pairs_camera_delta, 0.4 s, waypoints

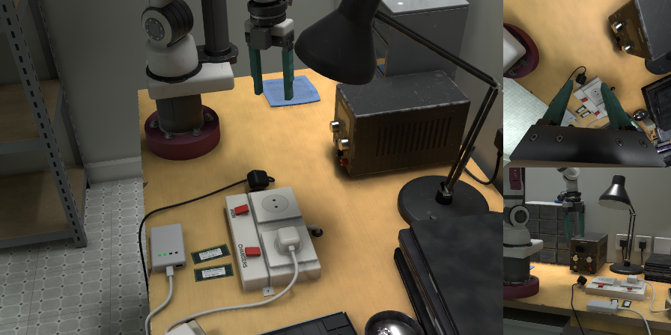R 42 -147 1101, 9 83 54, 86 22 -47, 54. Camera 774, -4 -78 -62

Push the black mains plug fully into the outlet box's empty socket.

position x=-28 y=+75 z=+10 rotation rx=+10.6 ry=+22.2 rz=+15.7
